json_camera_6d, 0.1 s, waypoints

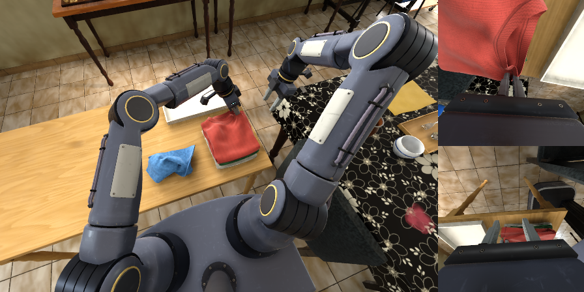R 204 -175 788, -26 54 80, 35 83 -45, 49. L 72 -147 814, 38 44 81, -34 -75 57, 7. Base. Camera 726, 0 -48 -88
{"right": {"position": [0.204, -0.175, 0.788], "rotation": [0.903, -0.163, 0.398, 0.346, 0.825, -0.446], "gripper": 0.049}, "left": {"position": [0.072, -0.147, 0.814], "rotation": [-0.860, 0.493, 0.131, -0.343, -0.750, 0.566], "gripper": 0.007}, "base": [0.000, 0.000, 0.000]}

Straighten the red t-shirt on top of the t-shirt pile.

{"right": {"position": [0.204, -0.175, 0.788], "rotation": [0.907, -0.170, 0.386, 0.345, 0.824, -0.449], "gripper": 0.048}, "left": {"position": [0.072, -0.148, 0.815], "rotation": [-0.858, 0.495, 0.134, -0.344, -0.749, 0.566], "gripper": 0.003}, "base": [0.000, -0.001, 0.000]}
